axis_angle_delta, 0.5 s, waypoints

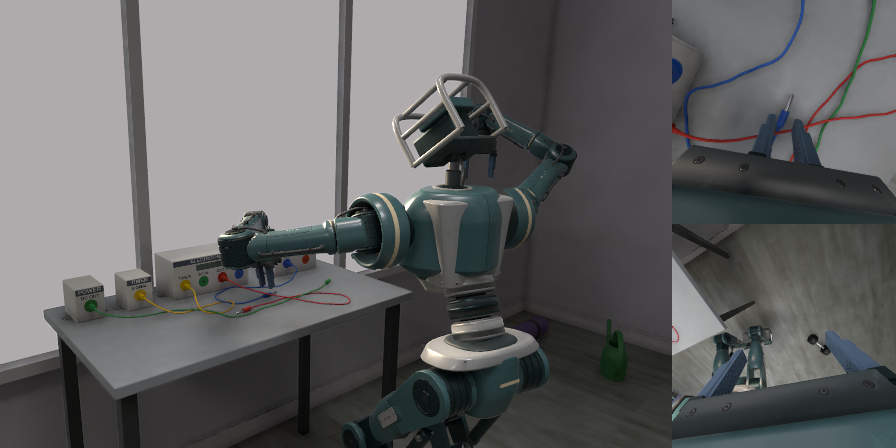R 361 -421 365, 0 0 -100, 0 -100 0, 110. L 478 313 46, 12 -22 -97, -87 -49 0, 24. Base. Camera -938 896 562, 85 -49 -21, -50 -87 2

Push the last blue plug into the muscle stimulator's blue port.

right position: 0.0 0.0 0.0
left position: 0.1 0.0 -2.7; rotation: 0.68 0.09 0.73 0.7; gripper: 2.4
base: 0.0 0.0 0.0
